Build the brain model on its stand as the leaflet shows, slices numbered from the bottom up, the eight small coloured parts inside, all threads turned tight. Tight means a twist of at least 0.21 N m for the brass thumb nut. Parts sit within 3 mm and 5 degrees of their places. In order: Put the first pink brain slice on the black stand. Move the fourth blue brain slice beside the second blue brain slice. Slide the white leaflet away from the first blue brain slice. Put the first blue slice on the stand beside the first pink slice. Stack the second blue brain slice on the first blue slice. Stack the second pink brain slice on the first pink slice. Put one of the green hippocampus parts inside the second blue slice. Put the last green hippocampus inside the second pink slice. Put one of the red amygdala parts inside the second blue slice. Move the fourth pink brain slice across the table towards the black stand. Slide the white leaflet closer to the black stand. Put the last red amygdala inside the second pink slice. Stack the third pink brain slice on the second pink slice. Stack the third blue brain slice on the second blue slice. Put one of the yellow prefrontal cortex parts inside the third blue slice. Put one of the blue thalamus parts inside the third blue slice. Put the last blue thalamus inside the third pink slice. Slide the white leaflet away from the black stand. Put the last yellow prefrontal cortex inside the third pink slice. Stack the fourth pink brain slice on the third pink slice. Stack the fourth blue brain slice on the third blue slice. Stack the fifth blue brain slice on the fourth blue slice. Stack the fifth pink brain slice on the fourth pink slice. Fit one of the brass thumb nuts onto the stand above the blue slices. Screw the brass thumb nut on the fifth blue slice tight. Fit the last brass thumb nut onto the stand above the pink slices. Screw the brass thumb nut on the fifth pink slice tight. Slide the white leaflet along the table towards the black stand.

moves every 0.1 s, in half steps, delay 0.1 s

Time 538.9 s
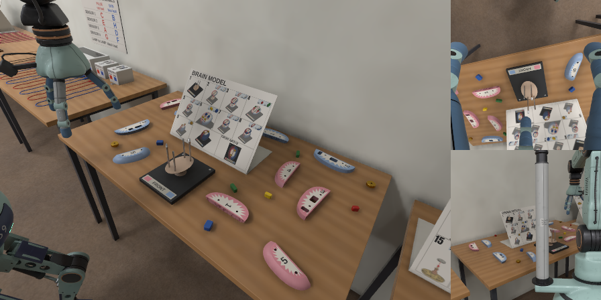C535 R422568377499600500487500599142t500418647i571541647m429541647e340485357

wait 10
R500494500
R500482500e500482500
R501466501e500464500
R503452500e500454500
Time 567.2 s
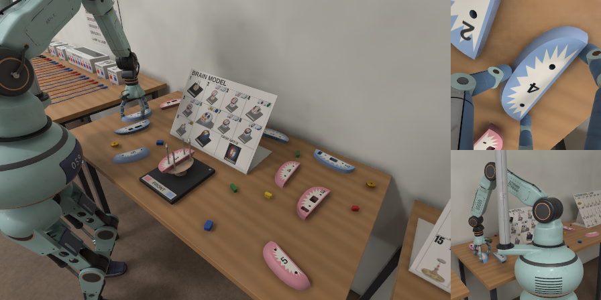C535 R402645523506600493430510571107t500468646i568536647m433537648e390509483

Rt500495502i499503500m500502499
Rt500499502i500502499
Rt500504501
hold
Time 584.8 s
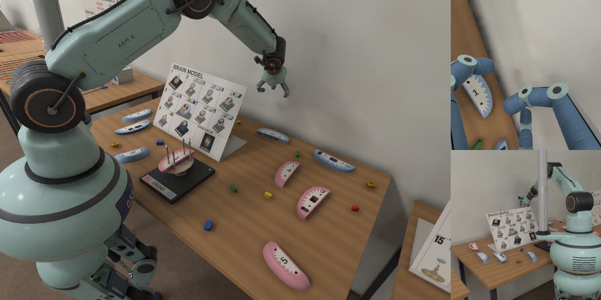C535 R559595499522571567594465505070t500451641i485491614m447531647e482509413

hold
hold
hold
hold
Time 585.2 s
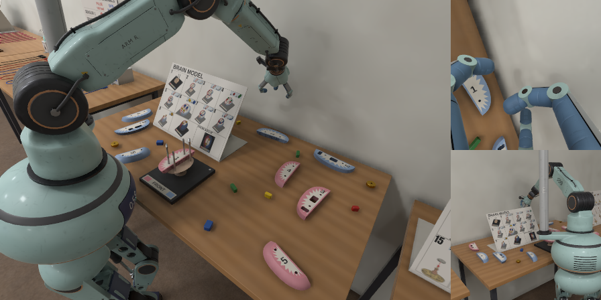C535 R560595499522571567594465505070t500451641i485491614m447531647e485509411

hold
hold
hold
R500518500
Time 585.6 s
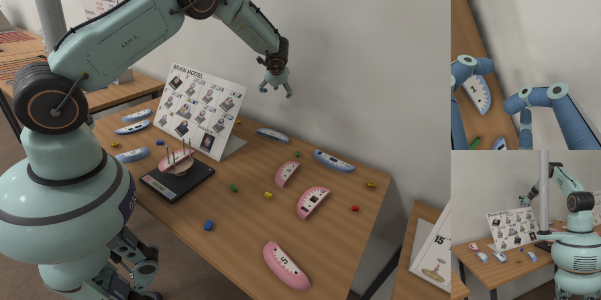C535 R561595498522571567594465505070t500451641i485491614m447531647e485509411

R500538500
R501562499
R500580497
R500596497
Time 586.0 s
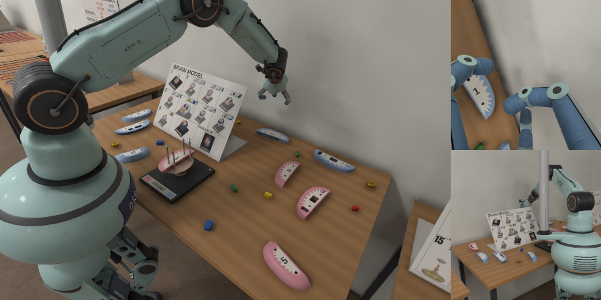C535 R561605498522571567594465505070t500451641i485491614m447531647e487513412

R500602497
R500592497
R500576497
R500558497
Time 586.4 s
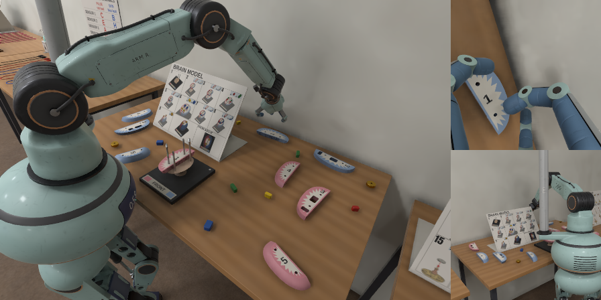C535 R561625498522571567594465505070t500451641i485491614m447531647e491525415

R500540500
R500522500
hold
hold
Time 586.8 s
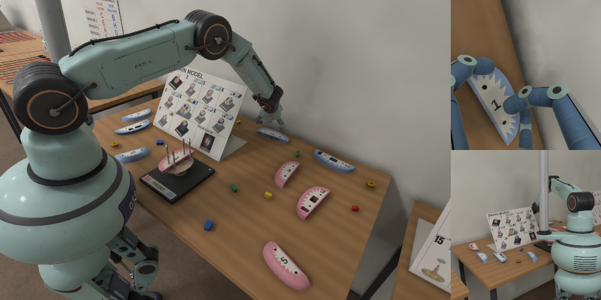C535 R561632497522571567594465505070t500451641i485491614m447531647e493532416

hold
R505508515
R509516532
R511522536
R509524532
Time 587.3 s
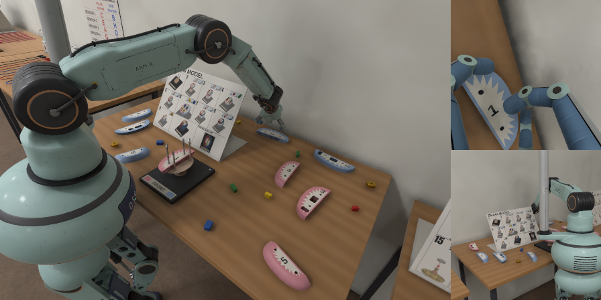C535 R562634501522571567594465505070t500451641i485491614m447531647e493536418

R505526521
R502526507500500500500
R500516500
hold
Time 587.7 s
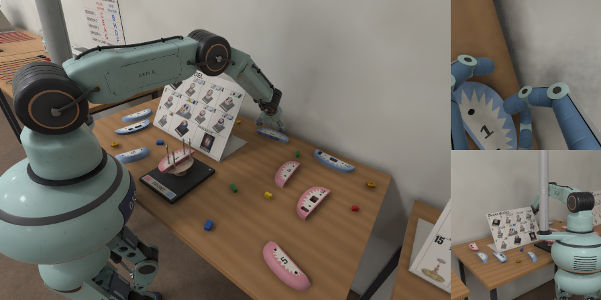C535 R563639505522571567594466506070t500451641i485491614m447531647e493544420

R500502500
hold
R500500497
R495500482492500503500
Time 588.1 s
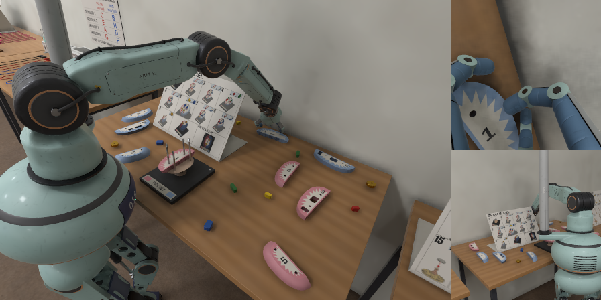C535 R563640505522571567594465506070t500451641i485491614m447531647e493545420

R488502465483500507500
R485502454479500508500
R481502446476500508500
R481504443476500508500t500501499
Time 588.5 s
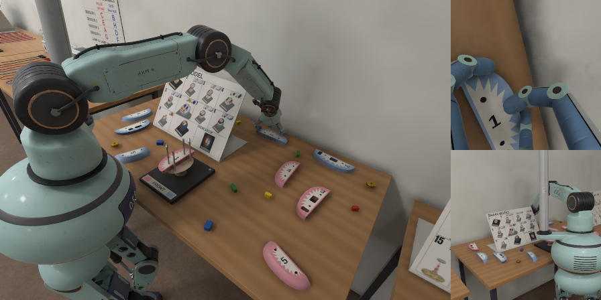C535 R560641497519579558595471509069t500451641i485491614m447531647e493537419

R480504442476500508500t500500499
R478504443476500508500t500498499
R480504444478500507500t500498499
R481506443478500507500t500499499
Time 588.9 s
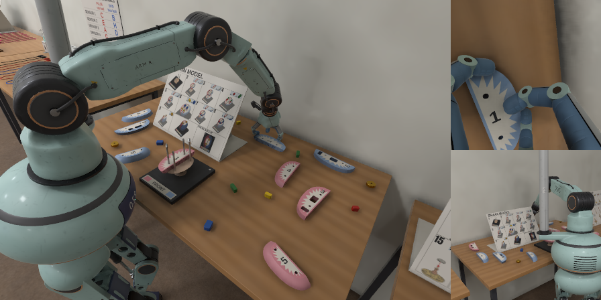C535 R556642486515588546596477513069t500451640i485491614m447531647e492532417

R481504443479500508500t500501499
R483504450482500508500t500501499
R487500461485500505500t500502499
R492484479t500501501
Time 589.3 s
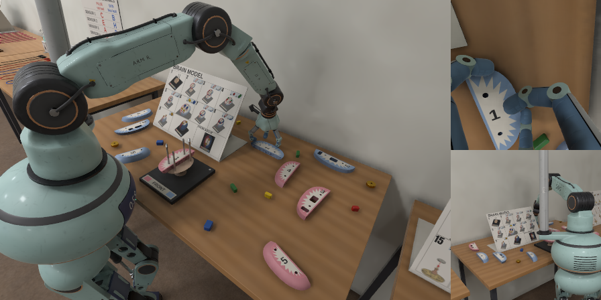C535 R552643473510594532597484516069t500451639i485491614m447531647e492527415

R497468492
R500456500499500501500t500499502
R499456501
R501468501
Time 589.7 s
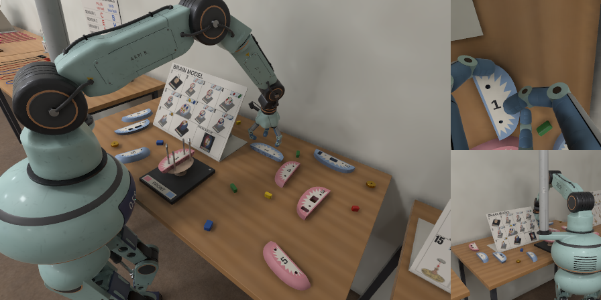C535 R551637470509595529598486517069t500452640i485491614m447531647e491522413

R500490500
hold
hold
R502500491493488499500t500486506i534520528m510494500
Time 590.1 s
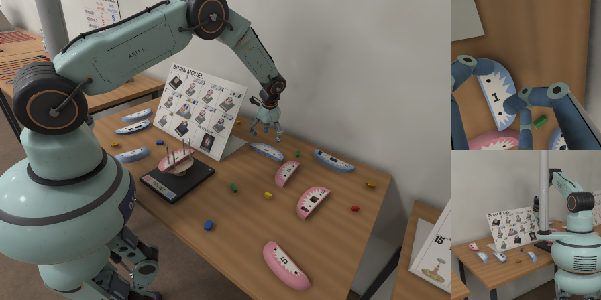C535 R551633470508595529598486517069t500451640i485491614m447531647e490519413

R505502483484472497500i558534532
R506504476477456496500t500488505m509495500
R507504471473444497500t500495502
R508504470470442500500t500496500m502499500
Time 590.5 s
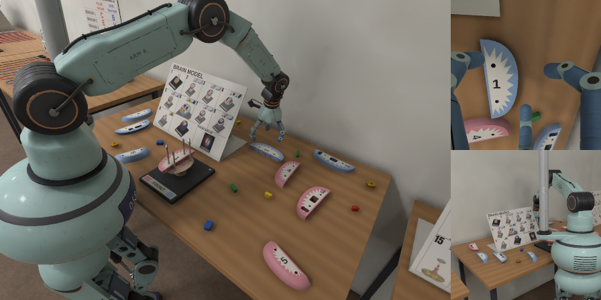C535 R552634466505598518590488542086t500437647i535520646m456525647e491521413

R508504470473446503500t500500499
R506502476480458504500t500511499
R506502481485470502500t500509500i499500500m501499500
R502502491492484500500t500509500i493496500m507496499
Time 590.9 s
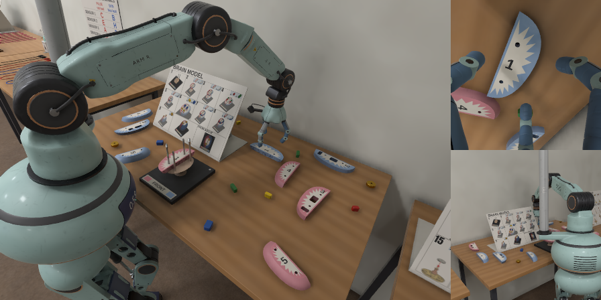C535 R553634459499600502569499573089t500441647i542524646m457525647e492527415

Rt500505500i500500501m501500500
Rt500505500i502501500m499501500
Rt500505500m497502500
R500504500
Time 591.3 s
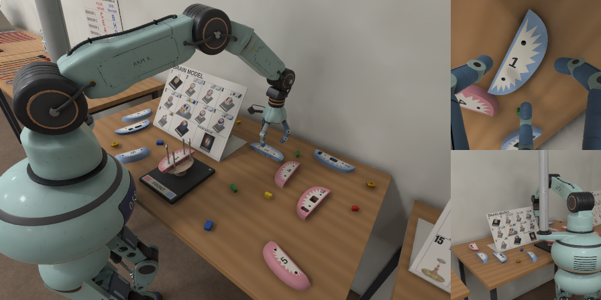C535 R554634459499600500565501576082t500448647i541524647m459524647e492528415

R500526500
R499548501
R497554500
R500544500
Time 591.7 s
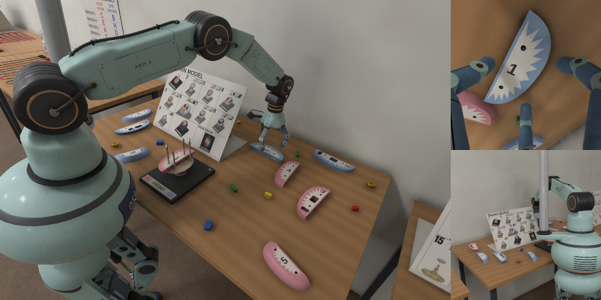C535 R553641459499600500565501576082t500451647i543525646m458525646e493532416

R500524500
hold
R500500500
hold
Rt500505500i496497500m504497500
hold
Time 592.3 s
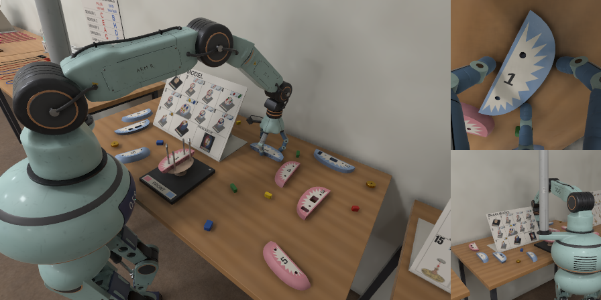C535 R553646459499600500565501576082t500451647i543525646m458525646e494536417

Rt500505500i496497500m504497500
Rt500505500i496498500m504498500
Rt500505500i496498500m504498500
Rt500505500i496498500m504498500
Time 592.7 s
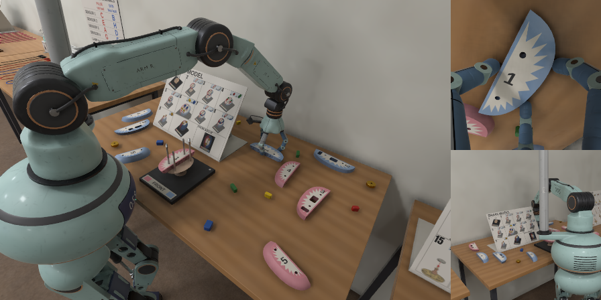C535 R553646459499600500565500576071t500457647i538522646m462522647e494536417

Rt500501500i496498500m504498500
Rt500503499
Rt500510497i489493497m511493497
Rt500517495i482489494m518488494
R500496500t500519495i481487493m519487493
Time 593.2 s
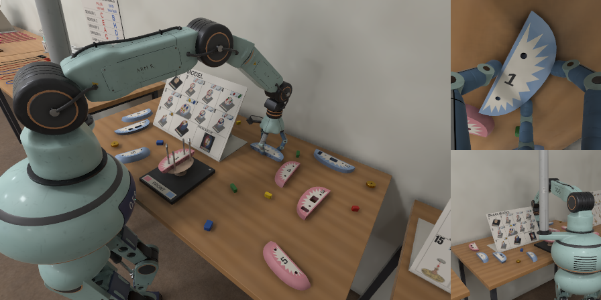C535 R553646459499600500565501576059t500460646i531520645m470520646e494536417

R500476500t500521494i484486494m516487494
R498454496500502500500t500520495i490486496m510487496
R497436473500510500500i492485496m506487497
R493426448499520501500i492484496m505486497
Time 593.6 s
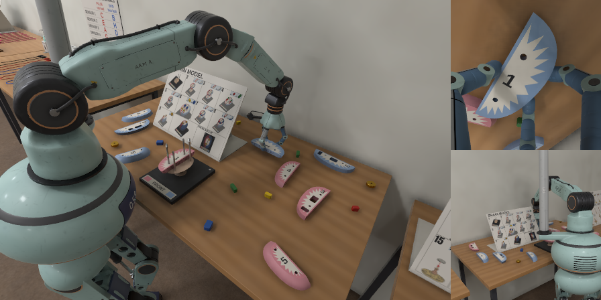C535 R553639458500600500567500575053t500460646i526520645m476519644e493532416

R483426426499534501500
R473436414500546500500i493483496m505486497
R462444410500554500500
R455448412499556501500i495483496
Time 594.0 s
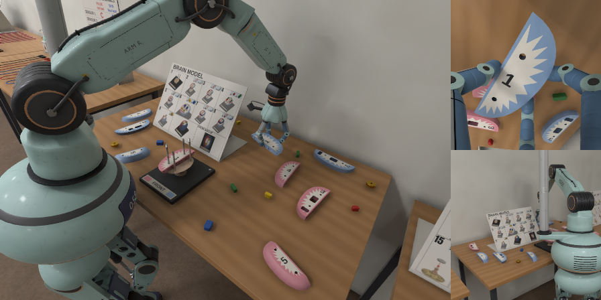C535 R548623439500600500587500549053t500458647i526519645m475517645e488507404

R450452418499556501500m504486497
R445454421500558503500
R439454421500560503500i495483496m502486497
R436456424499560501500
